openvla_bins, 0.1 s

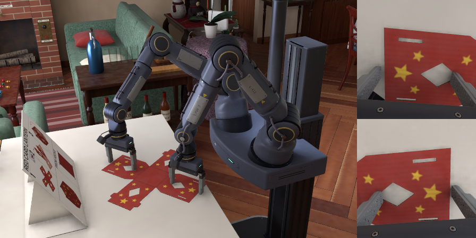R -225 176 1619, 5 90 43, -84 -19 50, 110. L 30 242 1474, 2 89 46, -85 -23 48, 110. Base. Camera 893, -3 -89 -45

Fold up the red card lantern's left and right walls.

129 127 127 128 128 128 255 127 126 128 128 128 128 255 128 128 128
